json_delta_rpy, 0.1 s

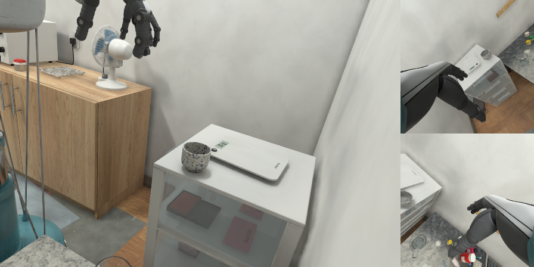R 563 -67 1114, 0 0 -100, 100 0 0, 96, tips 15 -12 123, 21 106 124, 4 106 125. L 312 329 1072, 0 0 -100, -100 1 0, 96, tips 15 9 124, 21 -103 125, 4 -105 125. Camera 863 -399 1167, -34 86 -39, 89 42 16

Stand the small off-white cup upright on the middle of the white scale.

{"left": {"position": {"x": 17.6, "y": -8.8, "z": -6.0}, "rotation": {"roll": 0.0, "pitch": 0.0, "yaw": -0.3}, "thumb": {"thumb_x": 0.1, "thumb_y": 3.1, "thumb_z": -0.1}, "index": {"index_x": -0.1, "index_y": -1.5, "index_z": -0.2}}}
